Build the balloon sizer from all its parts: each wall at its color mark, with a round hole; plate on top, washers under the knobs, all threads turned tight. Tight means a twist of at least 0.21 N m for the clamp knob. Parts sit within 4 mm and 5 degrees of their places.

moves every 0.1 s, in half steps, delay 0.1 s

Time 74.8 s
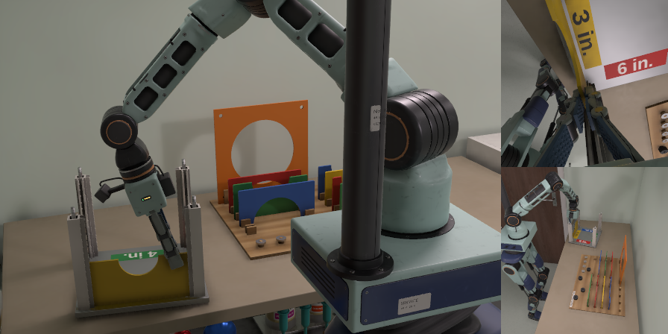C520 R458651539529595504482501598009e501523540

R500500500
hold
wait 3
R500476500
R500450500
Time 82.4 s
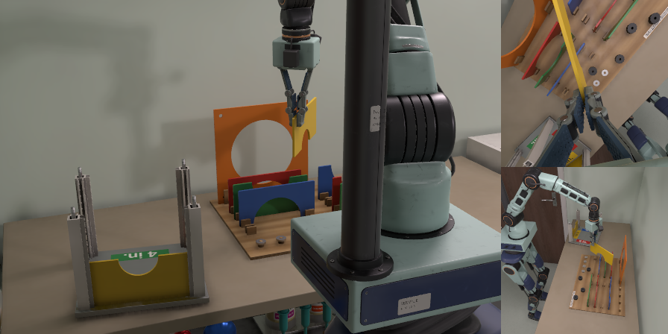C520 R521604618501600502596499472004e548500540

R432476412497436501500
R432478412498436499500
R433480415498438499500
R433484415498438499500
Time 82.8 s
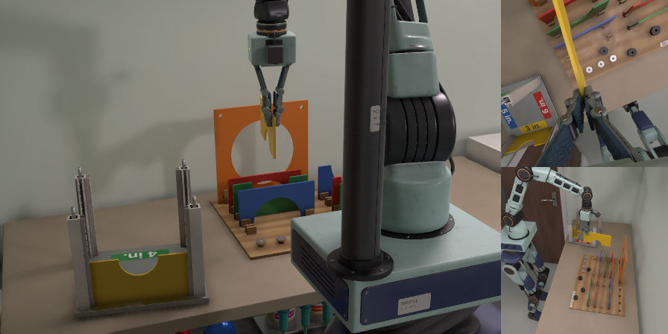C520 R506599600500600501598499519004e547493529

R433486415498438499500
R434488418498438499500
R432488417497438501500e498490477
R435490416497438501500
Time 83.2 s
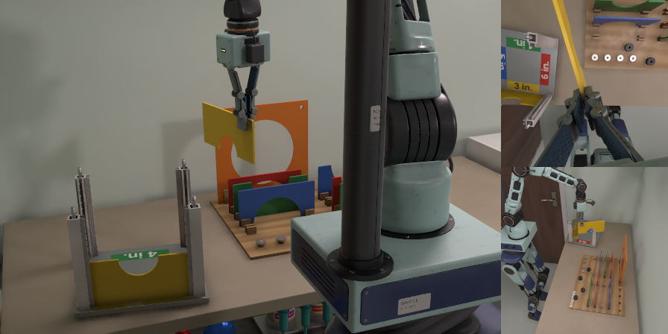C520 R491595581501600501579499562004e545489520

R436492417500438500500
R435494416500438500500
R435494416497438501500
R436496417497438501500
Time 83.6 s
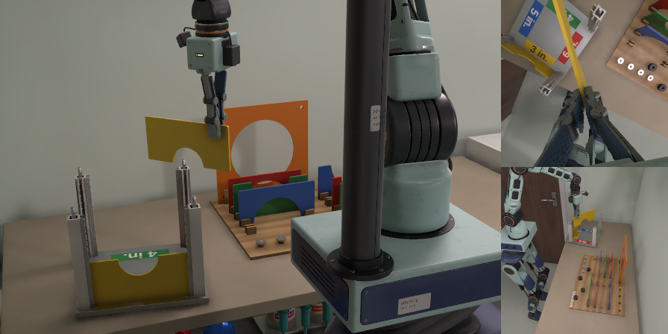C520 R477593563500600501542499591004e543488516

R436498421500440500500
R442498428500446500500
R453498441499456502500
R468498457497470501500
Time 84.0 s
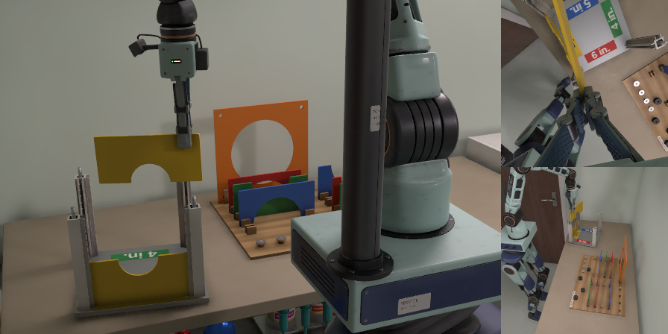C520 R464593546501600500498500600004e538488516

R479498474499482502500
R490500488499490502500
hold
hold
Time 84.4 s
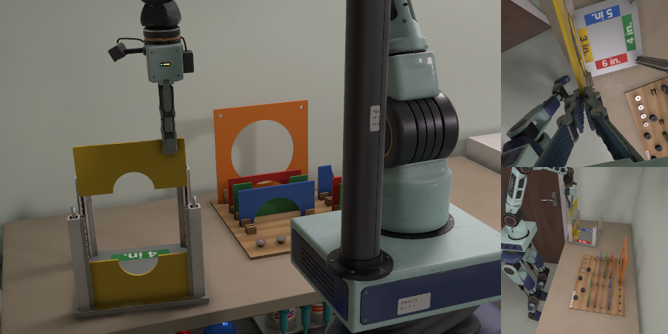C520 R458593540500600500481500598004e537489516

hold
R500522500499502506500
R502544501497502510500
R504548502497502510500
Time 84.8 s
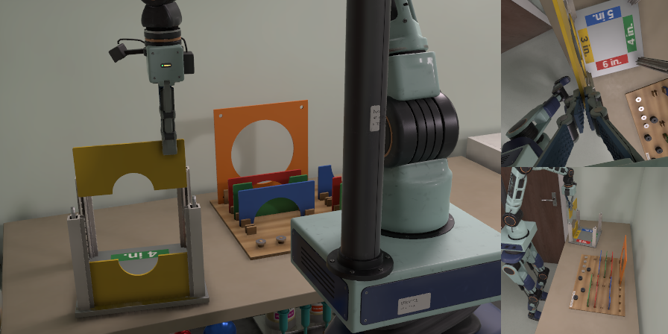C520 R459594540499600499482501598004e537489516

R504536502
R504524500501500503500
R504518500
R504518500
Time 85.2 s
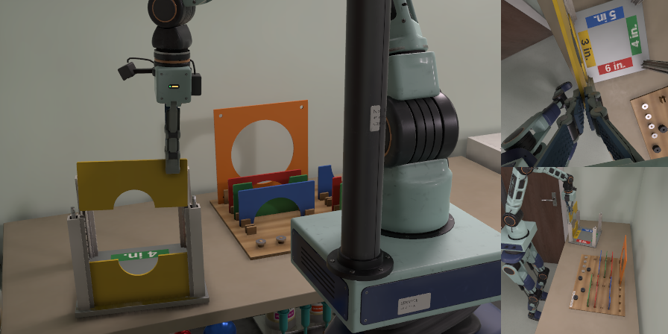C520 R459603540494600498482501598004e537490518

R502522501499500497500
R496532500500500496500
R491544500501500494500
R492558498503500495500
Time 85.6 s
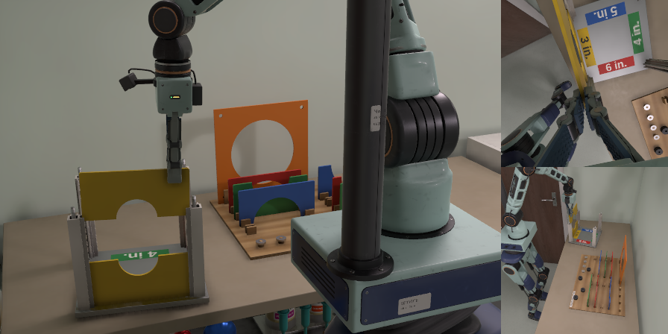C520 R460608540496600498482501598004e535491521

R494566499502500496500e464528536
R496560498
R498548499
R500532500
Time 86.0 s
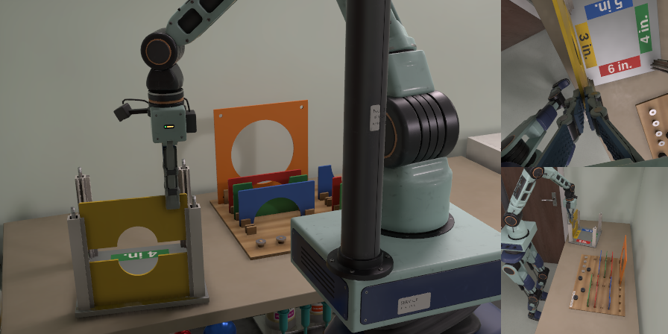C520 R458622540500600499482501598004e527497528

R500520500
R500510500
hold
hold
